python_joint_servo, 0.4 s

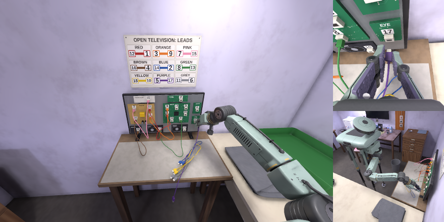R joints 79 92 -76 93 92 -57 18, 848 -250 154, 70 17 -69, 3 -98 -21, 13. Torso joints 602. Base. Head -3 27. Camera 247 -5 562, 89 -5 -45, -5 -100 0
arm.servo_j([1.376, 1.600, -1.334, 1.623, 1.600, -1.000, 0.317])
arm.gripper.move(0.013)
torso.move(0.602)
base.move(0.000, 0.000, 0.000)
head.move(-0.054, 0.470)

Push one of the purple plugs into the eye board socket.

arm.servo_j([1.352, 1.592, -1.332, 1.591, 1.598, -0.995, 0.294])
arm.gripper.move(0.000)
